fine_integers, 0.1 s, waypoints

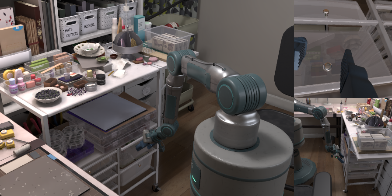R 358 -534 84, 61 -34 -72, 72 63 31, 63. Camera 394 1039 1185, -4 -89 -45, -100 4 2
35766,-53411,8444,11061,20998,-236,6284

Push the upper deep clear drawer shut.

36717,-54469,8664,10959,20947,-322,6366
